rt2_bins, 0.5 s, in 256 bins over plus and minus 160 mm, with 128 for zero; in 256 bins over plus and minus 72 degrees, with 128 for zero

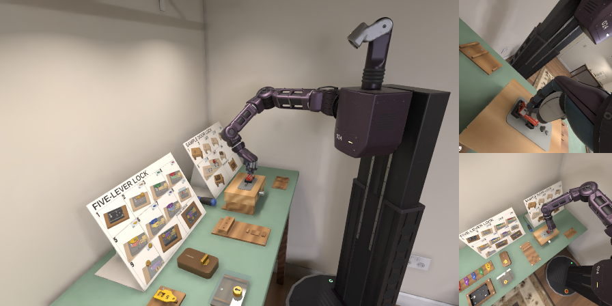R 386 -268 135, 1 6 -100, -82 58 2, 0, tips 13 32 104, 19 40 105, 5 40 103, -8 35 51, -18 34 46. Base. Camera 728 751 652, -22 -90 -37, -97 24 -2

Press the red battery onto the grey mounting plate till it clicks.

0 127 126 126 128 128 128 255 129 129 128 128 127 128 128 128 128 128 128 128 128 128 128 128 128 128
